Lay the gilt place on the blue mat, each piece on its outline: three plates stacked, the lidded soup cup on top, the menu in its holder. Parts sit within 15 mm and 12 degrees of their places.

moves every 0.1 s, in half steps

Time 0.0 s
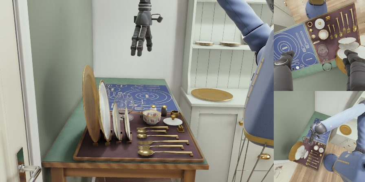C516 R508537554500600499462499407152t500408677i515590678m485590678e596438624

R501498497
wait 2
Re493498503
Re489494505
R502500495e488492507
Re488494507
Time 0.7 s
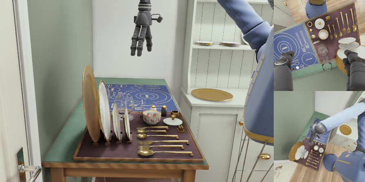C516 R508538554500600499462499407152t500408677i515590678m485590678e595437625

Re486490508
Re485488511
Re483486511
Re482486509
Re482484509
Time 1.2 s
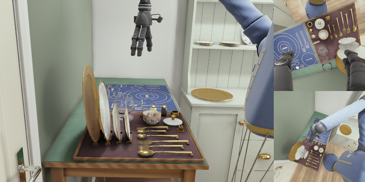C516 R508538554500600500462499407152t500408677i515590678m485590678e592433627

Re480484510
Re479482511
Re479482511
Re480482510
Re480484510
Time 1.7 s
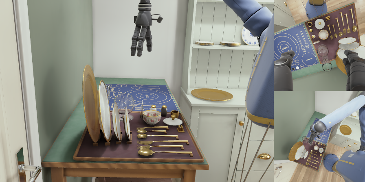C516 R508538554500600500462499407152t500408677i515590678m485590678e587427630

Re480482510
R503498497e480482508
Re480482508
Re480482508
Re480482508
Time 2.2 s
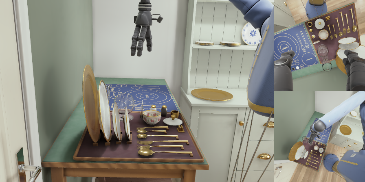C516 R508538554500600500462499407152t500408677i515590678m485590678e582421632

Re481484506
Re483484505
Re483484505
R503496497e481484506
Re483484505
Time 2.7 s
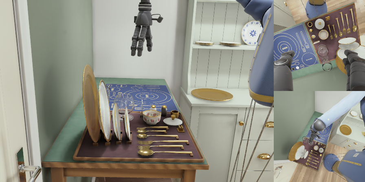C516 R508537554500600500462499407152t500408677i515590678m485590678e578415633

Re484488504
R501498497e486492503
Re491494504
Re493496503
R503496497
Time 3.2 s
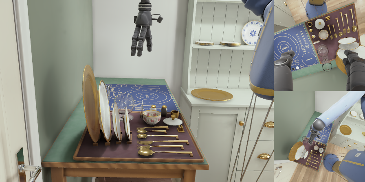C516 R508538554500600499462499407152t500408677i515590678m485590678e575412633

Re494498500
hold
hold
hold
hold
hold
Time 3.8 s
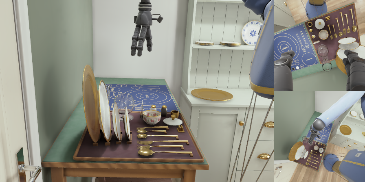C516 R508537554500600499462499407152t500408677i515590678m485590678e575411633

B502505508
B505514524
B507524541
B509530552
B510532555
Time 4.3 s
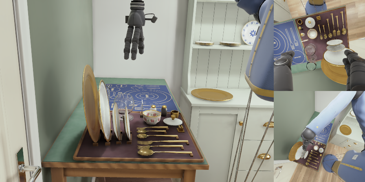C516 R497538523500600499475499403152t500408677i515590678m485590678e556412613

B509528549
B506521536
B503510518
hold
hold
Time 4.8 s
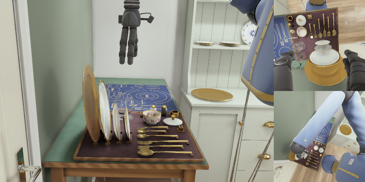C516 R494537503499600500483500401152t500408677i515590678m485590678e542411595

hold
hold
hold
hold
hold
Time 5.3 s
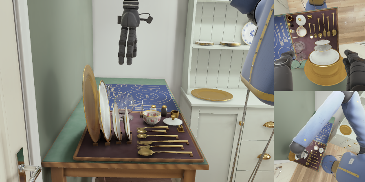C516 R493538502500600500483500401152t500408677i515590678m485590678e541412594

hold
hold
R499490498500492500500t500503500i500497500m500497500
R493484494500482500500t500512500i500488500m500488500
R483480490498474501500
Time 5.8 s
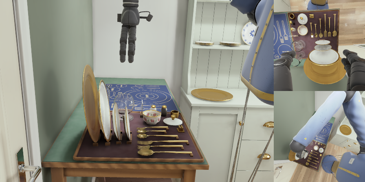C516 R492535503500600499492499400145t500415677i515583679m485583679e542410594

R474482489497466499500t500510499i500489499m500489499
R468486491497462499500t500508499i500490499m500490499
R466492492496462502500t500507500i500489500m500489500e499494483
R466496492496462502500t500506500i500488500m500488500e499496481
R468498491496462500500t500506500i500487500m500487500e495500478
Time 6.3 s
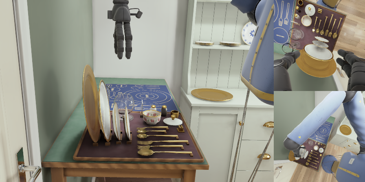C516 R483533501501600496527496404116t500427677i515566678m485566678e543408590

R468502491497462499500t500507500i500488500m500488500
R468500490497462499500t500508500i500488500m500488500
R468502491497462499500t500508500i500488500m500488500
R468502491497462499500t500509500i500488500m500488500
R469502493497462499500t500509500i500488500m500488500
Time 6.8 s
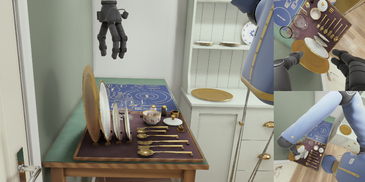C516 R473534500505600495560493420086t500439677i515548678m485548678e542408583

R470502491497462499500t500510500i500488500m500488500
R470504491497462499500t500510500i500488500m500488500e495502461
R470504491497462499500t500510500i500488500m500488500
R468504491497462499500t500512500i500488500m500488500
R468504491497462499500t500512500i500488500m500488500
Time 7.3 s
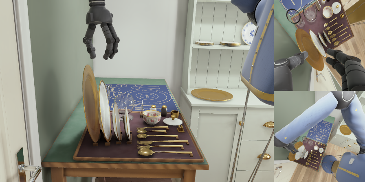C516 R465536498509599494584490447054t500455677i515531678m485531678e540408573

R468504491499462498500t500512500i500490500m500490500
R470504491499462498500t500512500i500495500m500495500e486518451
R468506490499462498500t500512500i500496500m500496500e478532462
R466508490499462498500t500512500e470546465
R466508492499462498500t500502499i500496499m500496499e471546462
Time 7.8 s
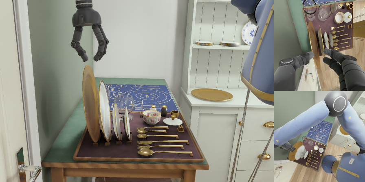C516 R455538497513599497597487481027t500472677i515523678m485523678e536414563

R468506490500464500500t500509497i500491498m500491498e475544456
R475502491500470500500t500502500i500499500m500499500e480538461
R484504492502478499500t500509498i500496499m500496499e482536466
R491500495t500499501i500505501m500505501e487526479
R498498496500498500500t500500501e493514488
